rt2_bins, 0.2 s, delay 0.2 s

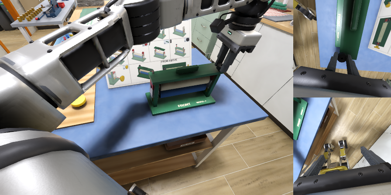R 296 -168 1120, 0 0 -100, 0 -100 0, 110. L 562 26 1026, 0 0 -100, 79 61 0, 26. Base. Head 32 47. Camera 107 43 1269, 58 36 -73, 53 -85 0

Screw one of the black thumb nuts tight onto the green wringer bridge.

0 128 128 128 128 128 128 0 128 128 128 128 127 48 224 128 128 128 128 128
